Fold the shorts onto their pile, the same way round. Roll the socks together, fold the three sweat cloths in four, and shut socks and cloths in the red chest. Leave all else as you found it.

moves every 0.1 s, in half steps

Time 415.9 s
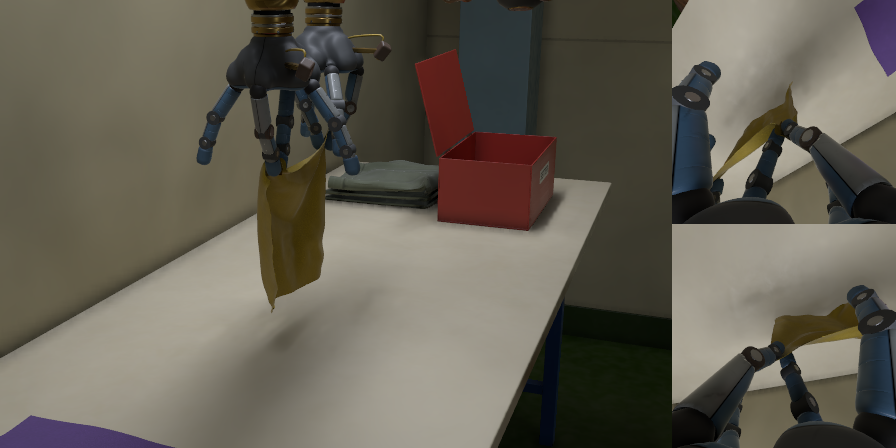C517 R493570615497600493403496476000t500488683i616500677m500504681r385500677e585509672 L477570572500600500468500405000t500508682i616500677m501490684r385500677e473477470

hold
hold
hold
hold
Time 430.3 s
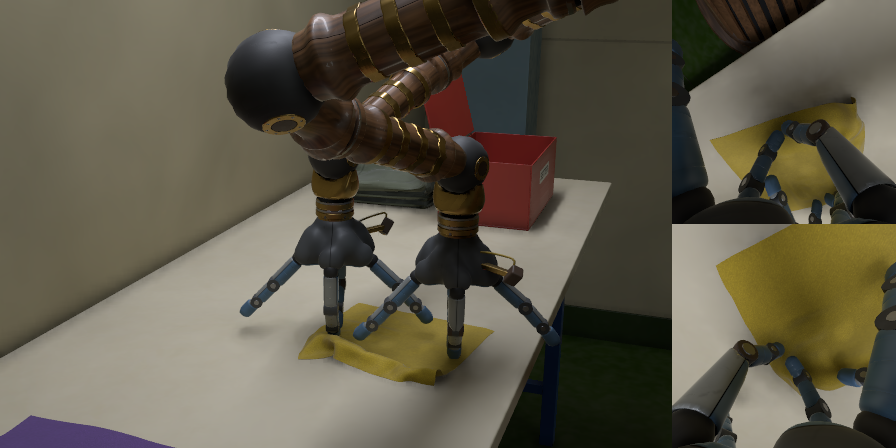C517 R498641589500600500488500401008t500488679i646500657m500516679r354500658e567529656 L543641566500600500489500401000t500508679i646500657m500488679r357500660e484530491

Rt500505500m500495500 Lt500498500m500505500
Rt500505500m500494500 Lt500496498i500500501m500505497
Rt500506500m500494499 Lt500490494i497500503m500515491r500500499
Rt500506500m500494499 Lt500495497i492500506m500507496r507500506
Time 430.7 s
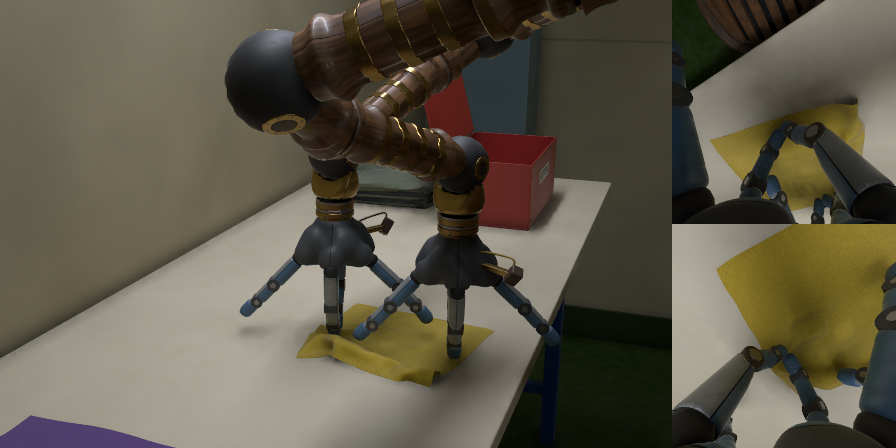C517 R498641589500600500488500401000t500493680i646500657m500511680r354500658e567529656 L543641566500600500489500401000t500506679i646500658m500491679r357500661e484530491

Rt500505500m500492501 Lt500496498i493500506m500505497r506500505
Li492500506
Rt500508497m500490496 Lt500497498i494500505r500500499
R502504498t500517491i494500505m500480485r503500502 Li492500505
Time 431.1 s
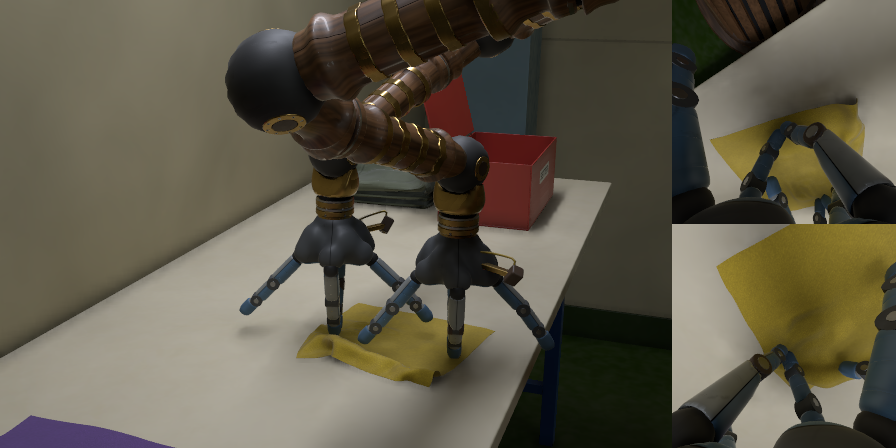C517 R498641589500600500488500401000t500494682i646500657m500507682r354500658e567528656 L543641566500600500489500401000t500506679i637500665m500490679r364500666e484530491

Rt500526485i493500506m500470475r507500506 Lm500505497
Rt500528483i492500506m500466472r508500507 Lt500497498i497500502r496500497
Ri492500506m500465474r508500506
Ri492500506r508500506
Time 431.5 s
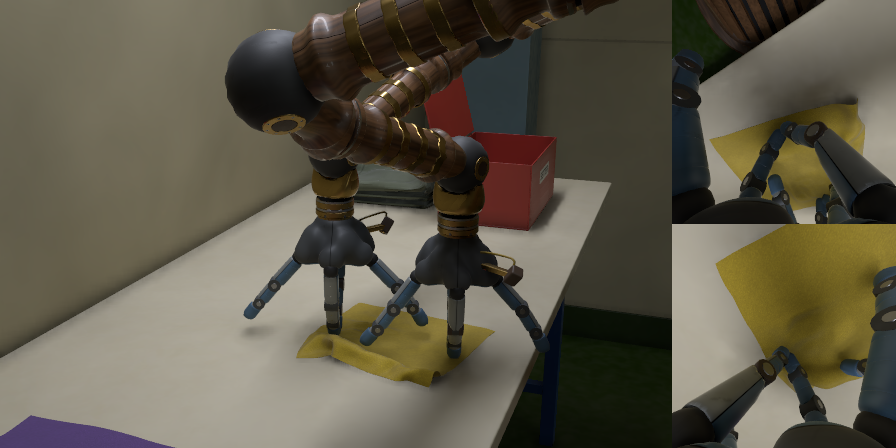C517 R498641589500600500488500401000t500497680i637500664m499510681r362500664e567528656 L543641566500600500489500401000t500506679i632500668m500491679r367500668e484530491

Ri492500505r508500506 Lt500498498
Ri492500505r508500505
Ri492500505r508500505 Lm500504498
Ri492500505r504500502
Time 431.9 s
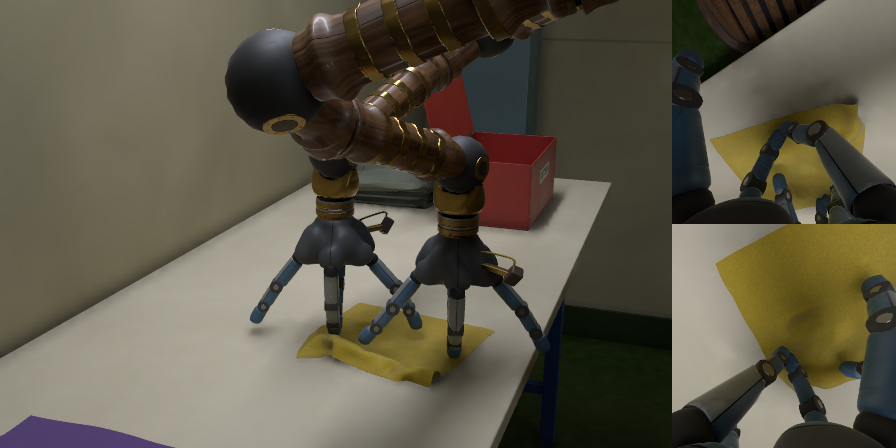C517 R498641589500600500488500401000t500497680i628500670m499510681r372500672e567528656 L543641566500600500489500401000t500507678i632500668m500491678r365500667e484530491

Ri491500505r505500503
Ri491500504r505500503
Ri493500504r506500503
Ri495500502r503500501
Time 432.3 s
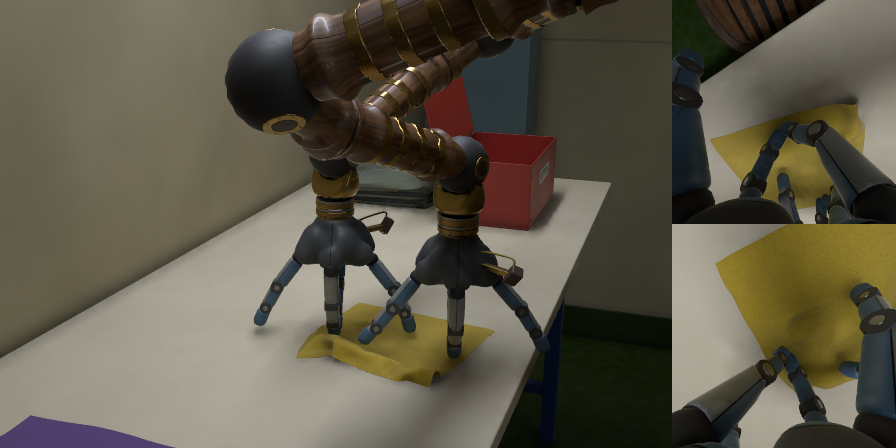C517 R498641589500600500488500401000t500497680i618500676m499510681r378500675e567528656 L543641566500600500489500401000t500507678i632500668m500491679r365500667e484530491

Rr502500501 Lm500503498
Rr503500501
Rr504500502
Rr503500501
Rr503500501
Lt500498499
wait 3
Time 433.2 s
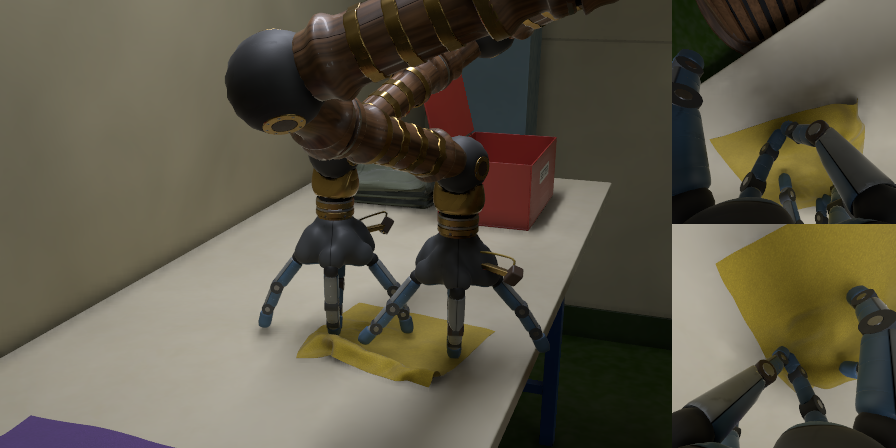C517 R498641589500600500488500401000t500497680i615500677m499510681r385500677e567528656 L543641566500600500489500401000t500507678i632500668m500491678r365500667e484530491

R502492498 L500490498
R502482498 L500480498
R500476498 L500476498e494482504
R500476496 L502476496
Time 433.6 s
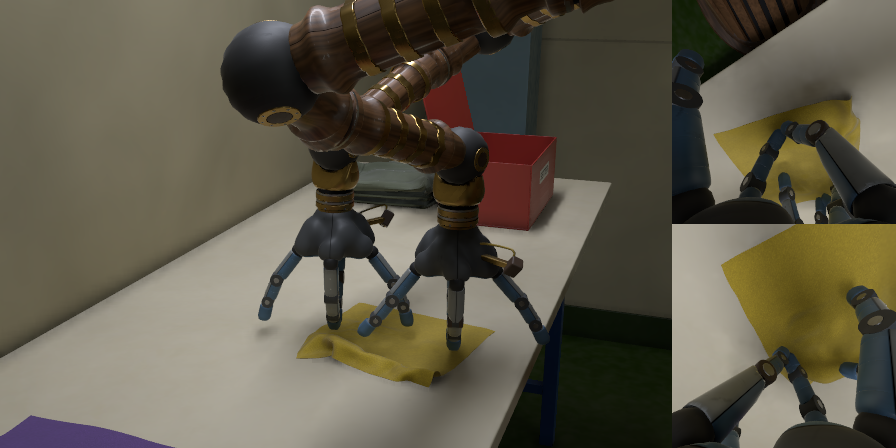C517 R498637589500600500488500401000t500498680i615500677m499510681r385500677e567527657 L543637566500600500489500401000t500507678i632500668m500491678r365500667e483528491

R502476498 L502476496
R502478498t500499500i509500496m501496498r491500496 L500478498
R500486496t500497499i518500491r482500490e494490500 L500486498
Ri522500487r478500487e492494497
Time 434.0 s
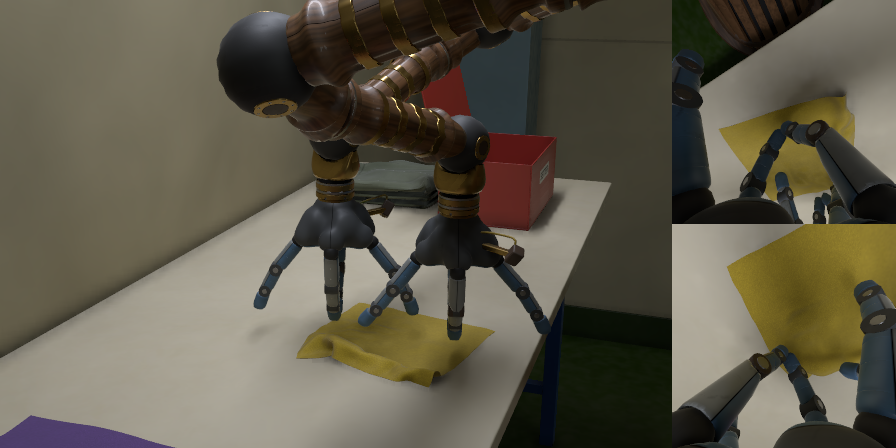C517 R498634589500600500488500401000t500494681i627500672m500511681r374500672e567524658 L543633566500600500489500401000t500507678i632500668m500491678r365500667e482525490

Ri519500488m500495497r481500487
Rt500501498i513500490r487500490
R502498498t500502498i508500494m500495497r492500494
Ri504500497r495500496
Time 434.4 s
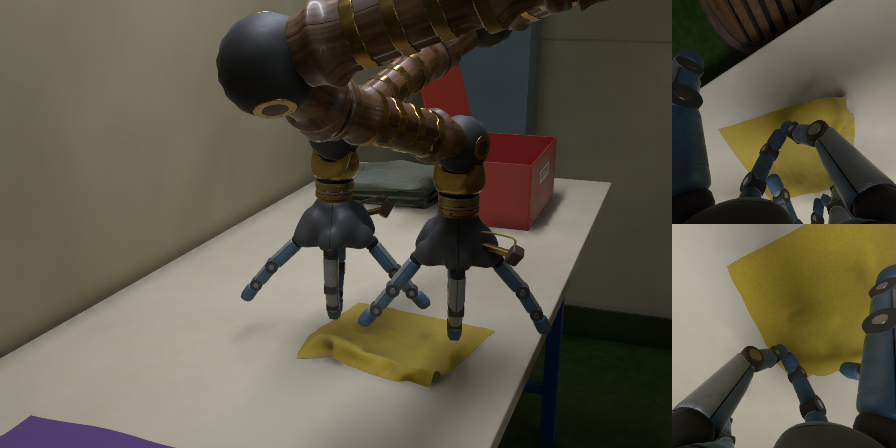C517 R498634589500600500488500401000t500492680i641500662m500509680r356500659e567524658 L543633566500600500489500401000t500507678i632500668m500491678r365500667e482526490

Rt500504498m500494497r499500499
Ri502500498
Ri500501500r501500500
hold
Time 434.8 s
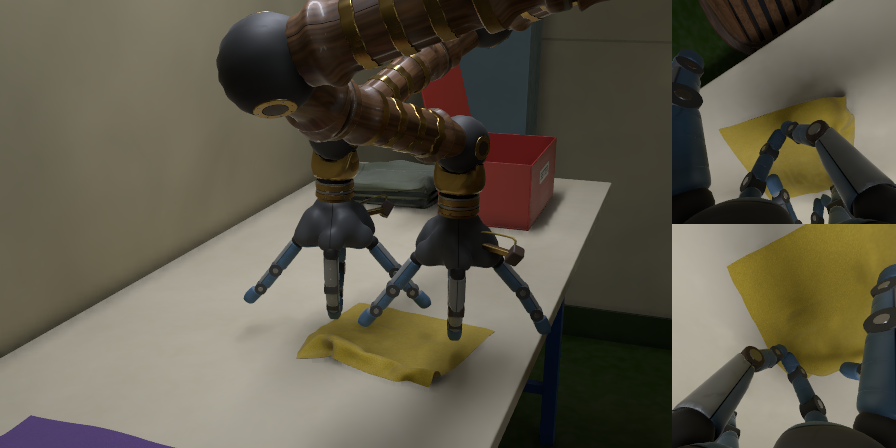C517 R498634589500600500488500401000t500493680i642500661m500508680r362500664e567524658 L543633566500600500489500401000t500507678i632500668m500491678r365500667e482526490

Rt500503498i501500499m500495497r495500496
hold
hold
hold
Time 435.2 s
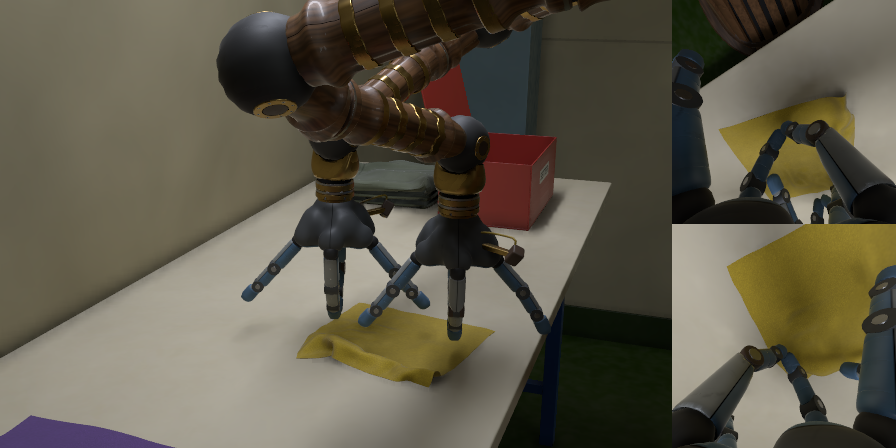C517 R498634589500600500488500401000t500493680i640500663m500508680r357500661e567524658 L543633566500600500489500401000t500507678i632500668m500491678r365500667e482526490

R500506498t500503498r501500500 L500506498r497500497
R500512498t500499499i503500497m500499498r501500500 L498512496t500502500i502500499m500499499r495500496
R500514496t500486501i505500496m500514501r498500498 L498516496t500512500i508500494m500486501r492500493
R500514498t500476500m500523501r495500496 L496516496t500526501i513500490m500476502r490500492
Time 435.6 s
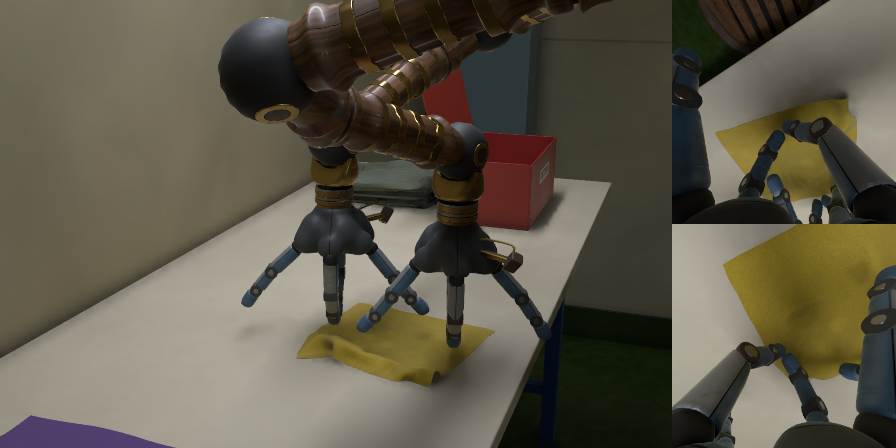C517 R498637589500600500488500401008t500486680i641500662m500513679r357500660e567526657 L543636566500600500489500401008t500513678i636500666m500485678r363500665e483527490

R500516498t500475500m500525502 L498516496t500523501i512500490m500475501r493500494
R500516498t500483499i505500496m500518499 L500516498t500518500
R500516498t500493499 L502518498r495500496
R502516498 L502518498t500503500m500497500
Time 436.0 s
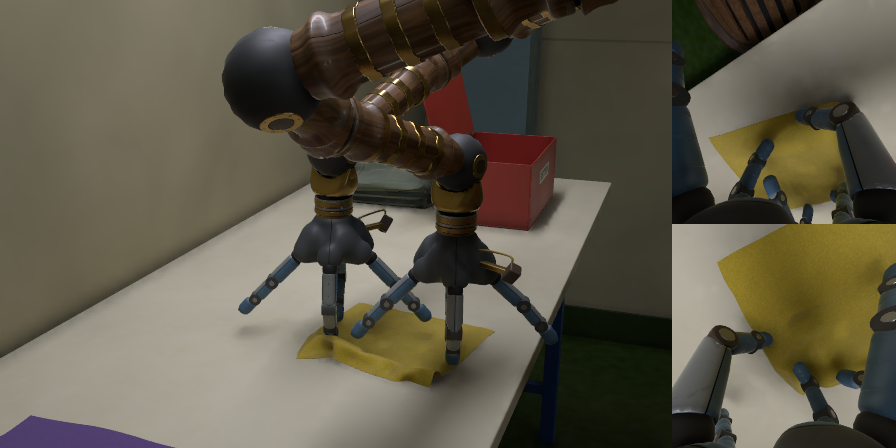C517 R498641589500600500488500401050t500465679i645500658m500534679r354500657e567528656 L543641566500600500489500401051t500536679i646500657m500464679r355500659e484529490

R502510498i501500499 Le502500504
Rt500501500
Rm501500500 L500500496m500501500
Rt500503499i498500502m500495498r502500501 Lt500499500r498500498
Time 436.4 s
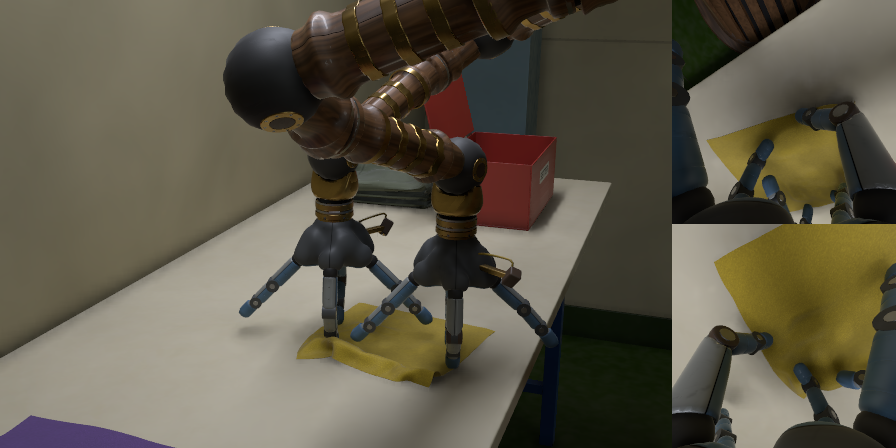C517 R498642589500600500488500401049t500466678i646500658m500535678r354500658e567529655 L543641565500600500489500401050t500535679i646500657m500465679r356500659e484529490

Rt500507497i494500505m500489496r505500504 Lt500497500m500502500
Rt500513494i493500506m500480491r507500506 Lt500495500m500505500
Rt500518491i492500506m500474487r508500506
Rt500515493i492500506r508500506 Lt500495500m500505500
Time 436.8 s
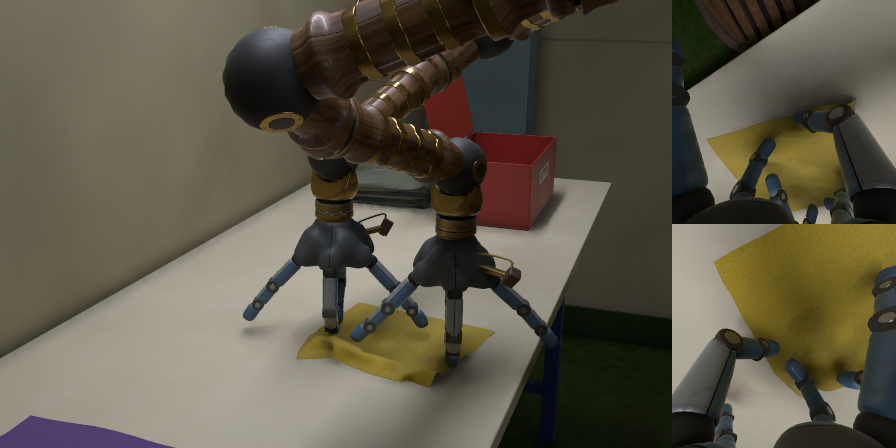C517 R498642589500600500488500401012t500481671i638500664m500512668r362500664e567529655 L542641565500600500489500401041t500530679i646500657m500469679r356500660e484529490

Rt500492506i506500494m500512508r494500495 Lt500495500m500505500
Rt500489509m500516512 Lm500505500
Rt500491508m500514512 L502500498t500496500m500505500
Rt500503502m500503504 Lt500496500m500505500
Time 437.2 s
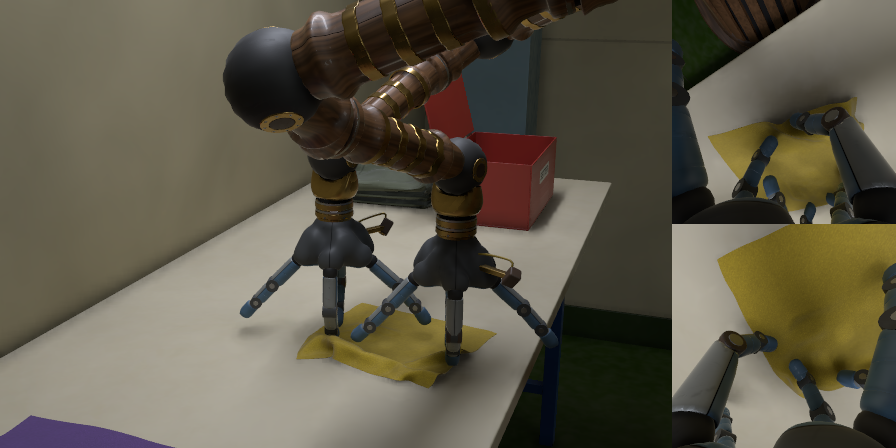C517 R498641589500600500488500401031t500474679i645500658m500524679r355500658e567529656 L543641565500600500489500401031t500525679i646500657m500474679r356500660e484529490

Rt500510500i502500499m500497501 Lt500496500m500505500
Rt500513500m500495500r499500499 Lt500496500m500505500
Rt500507500m500495500 Lt500496500m500505500
Rt500505500m500495500 Lt500496500m500505500
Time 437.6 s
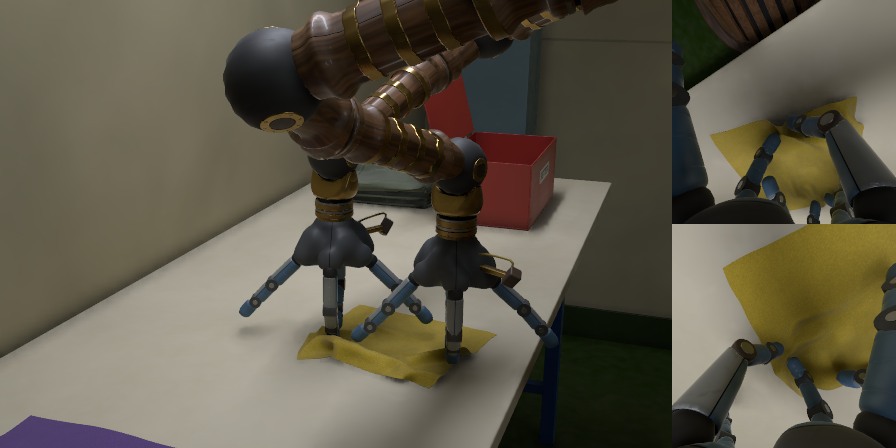C517 R498641589500600500488500401013t500486679i646500657m500519679r354500658e567529655 L543641565500600500489500401020t500519678i646500657m500480679r356500660e484529490

Rt500505500m500495500 Lt500496500m500505500
Rm500495500 Lt500496500m500505500
Rt500505500m500495500 Lt500496500m500505500
Rt500505500m500495500 Lt500496500m500505500
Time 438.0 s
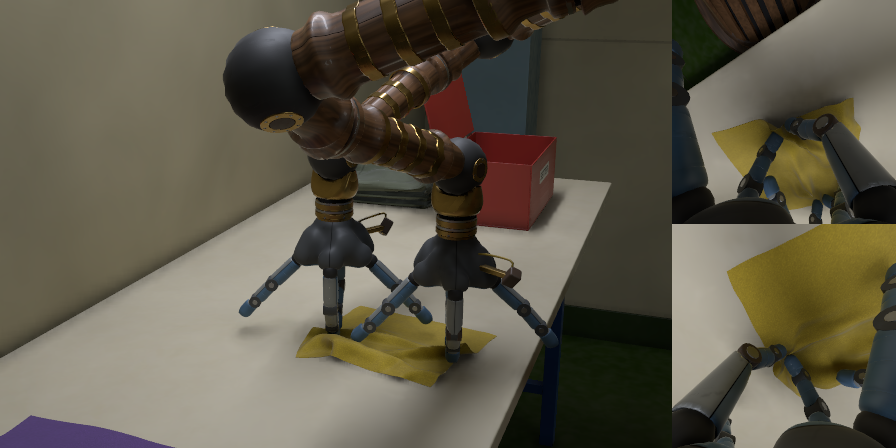C517 R498641589500600500488500401002t500492679i646500657m500514679r354500657e567529656 L543641565500600500489500401009t500514678i646500657m500486679r356500660e484529490

Rt500505500m500495500 Lt500496500m500505500
Rt500505501m500495500 Lt500496500m500505500
Rt500505500m500494499 Lt500496500m500505500
Rt500508495i498500501m500489494r502500501 Lt500496500m500506500
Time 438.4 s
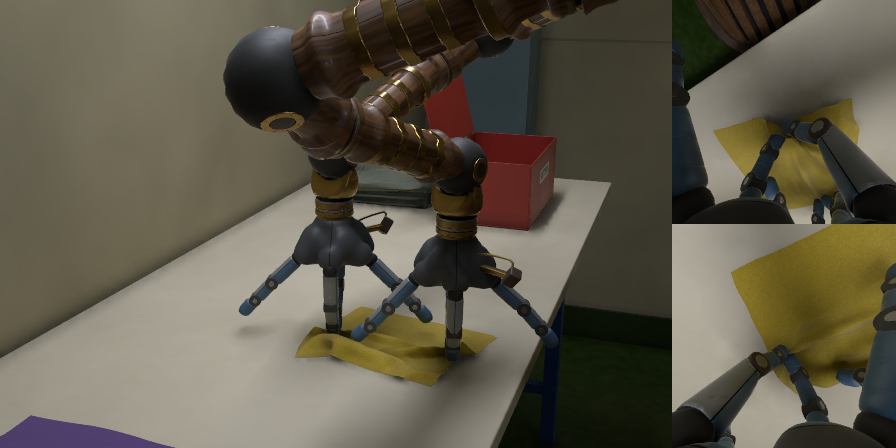C517 R498641589500600500488500401000t500495681i646500657m500513681r354500657e567529656 L543641566500600500489500401000t500511679i646500657m500491679r356500660e484529490

Rt500518490i494500505m500476485r506500505 Lt500495500m500506502
Rt500526485i492500506m500466476r508500506 Lm500505501
Rt500527485i492500506m500466476r508500506 Lt500489494i498500502m500514492r499500499
Rt500526484i492500506r508500506 Lt500479487i495500504m500528483r503500502
